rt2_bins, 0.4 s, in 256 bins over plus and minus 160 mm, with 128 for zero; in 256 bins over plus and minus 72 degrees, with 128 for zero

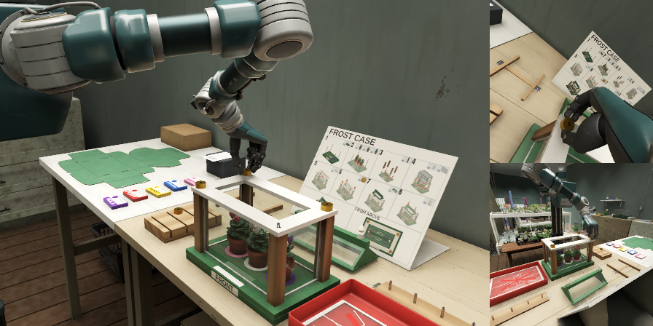R 535 -45 216, 1 0 -100, 100 -1 1, 19, tips 15 31 124, 24 65 125, 6 66 125, -10 40 62, -21 39 56. Base. Camera -139 -849 565, 61 73 -30, 77 -64 1

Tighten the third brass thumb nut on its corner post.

0 129 129 128 129 128 42 244 129 131 126 127 126 128 128 127 128 128 128 127 127 129 125 128 128 128
